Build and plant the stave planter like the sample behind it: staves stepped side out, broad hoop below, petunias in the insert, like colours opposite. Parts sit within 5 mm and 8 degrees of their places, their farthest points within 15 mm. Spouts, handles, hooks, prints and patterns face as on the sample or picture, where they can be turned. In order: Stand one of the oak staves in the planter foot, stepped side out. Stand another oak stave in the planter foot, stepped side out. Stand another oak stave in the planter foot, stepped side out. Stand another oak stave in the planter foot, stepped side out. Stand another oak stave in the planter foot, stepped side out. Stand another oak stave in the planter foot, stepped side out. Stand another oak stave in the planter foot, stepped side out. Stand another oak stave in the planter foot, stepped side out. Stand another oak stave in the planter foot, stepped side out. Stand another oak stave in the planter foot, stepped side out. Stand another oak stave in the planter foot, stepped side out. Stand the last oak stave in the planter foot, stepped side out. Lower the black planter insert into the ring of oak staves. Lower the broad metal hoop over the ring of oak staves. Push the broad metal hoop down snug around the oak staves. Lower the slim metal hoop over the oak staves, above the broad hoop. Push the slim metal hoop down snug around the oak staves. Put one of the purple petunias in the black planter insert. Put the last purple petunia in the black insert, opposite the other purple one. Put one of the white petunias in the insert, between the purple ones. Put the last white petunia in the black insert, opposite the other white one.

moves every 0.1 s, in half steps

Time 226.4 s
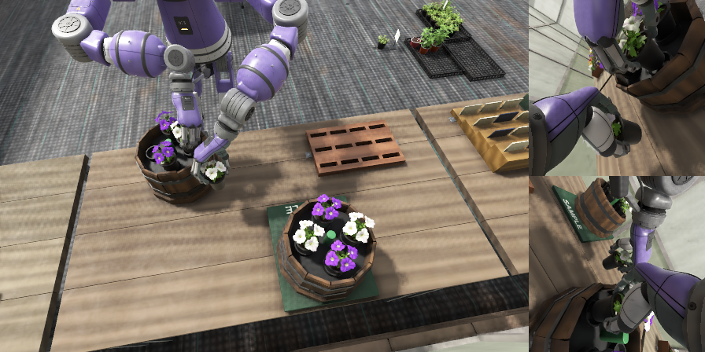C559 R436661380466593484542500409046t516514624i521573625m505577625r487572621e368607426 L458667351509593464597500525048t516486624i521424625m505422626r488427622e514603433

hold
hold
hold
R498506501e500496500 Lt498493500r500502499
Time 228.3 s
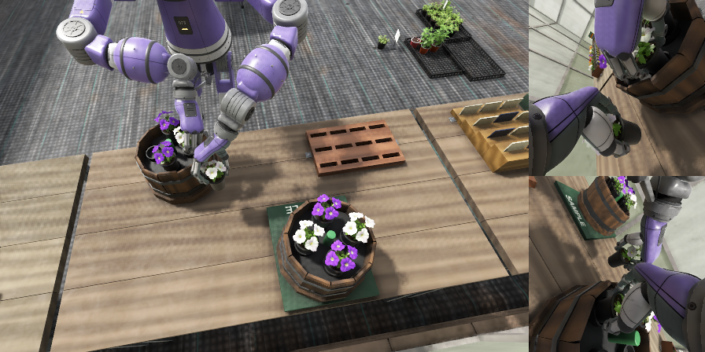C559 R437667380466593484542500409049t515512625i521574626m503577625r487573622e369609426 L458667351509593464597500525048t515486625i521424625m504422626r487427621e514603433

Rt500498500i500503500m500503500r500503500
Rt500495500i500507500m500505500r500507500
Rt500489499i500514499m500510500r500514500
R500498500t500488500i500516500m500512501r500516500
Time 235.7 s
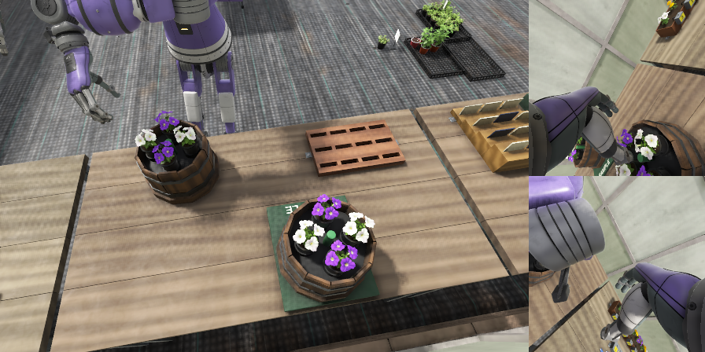C559 R351584391466593484543500410077t515501624i521593625m504592625r487593622e309578461 L394624379537593497508500600076t515499625i521408625m504408626r488407622e452581421

L500500500
hold
hold
hold
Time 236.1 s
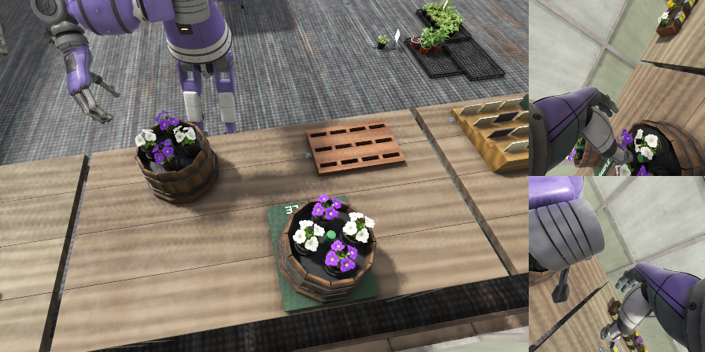C559 R351584391466593484543500410077t515501624i521593625m504592625r487593622e309578461 L394624379537593497508500600076t515499625i521408625m504408626r488407622e452581421

hold
hold
hold
hold
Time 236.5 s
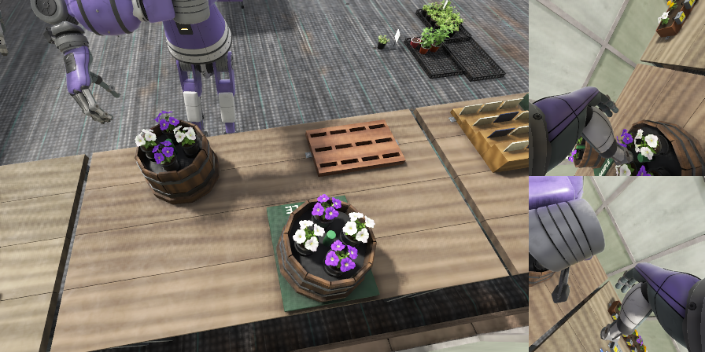C559 R351584391466593484543500410077t515501624i521593625m504592625r487593622e309578461 L394624378537593497508500600076t515499625i521408625m504408626r488407622e452581421

done
